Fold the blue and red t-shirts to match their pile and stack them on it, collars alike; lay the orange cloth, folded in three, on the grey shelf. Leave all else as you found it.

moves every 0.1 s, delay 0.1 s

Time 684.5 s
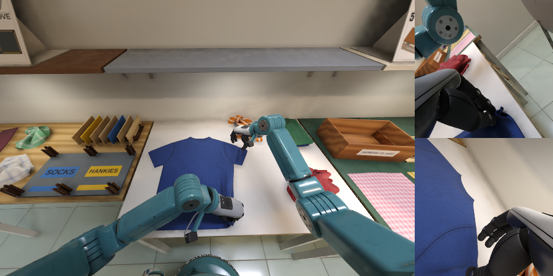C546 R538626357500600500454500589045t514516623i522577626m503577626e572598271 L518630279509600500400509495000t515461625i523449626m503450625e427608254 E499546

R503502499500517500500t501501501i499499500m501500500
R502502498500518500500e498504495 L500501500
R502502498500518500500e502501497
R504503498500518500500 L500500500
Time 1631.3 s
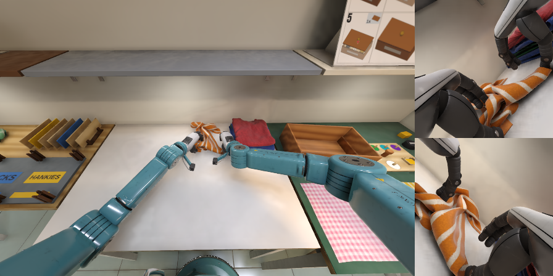C546 R520632362496591541491459591046t515516624i521577626m504577626e585575285 L488632361522586545461550423045t516483625i521423626m504422626e426604262 E500546

L499501498t499505500
hold
Rt500496501
hold
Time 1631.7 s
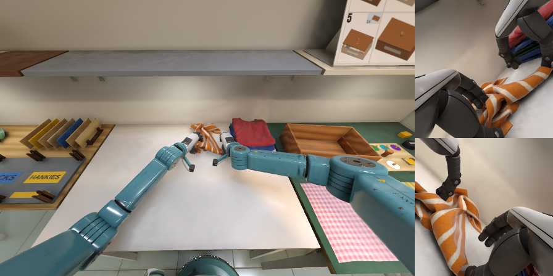C546 R520632361496591541491459591045t515517624i521577626m504577626e585575285 L487631361522586545462550423046t515484624i521423626m504422626e426604261 E500546

hold
hold
R500500500498500500500t501501500i500496500m500496500
R500497499497500499500t501504500i500494500m500494500
R500494498495500499500t500505500
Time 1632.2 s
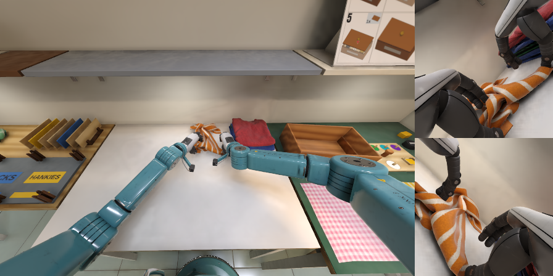C546 R520632361496592539491460591044t515517625i521575626m504575626e585574285 L487631361522586545462550423046t515484624i521423626m504422626e426604261 E500546

R500493497492500499500t500505500i500494500m500494500
R500495495491500499500t500505500
R499497492491500499500t500503499m500499499
R499498492490500499500t501510498i500493498m500497499e500488505
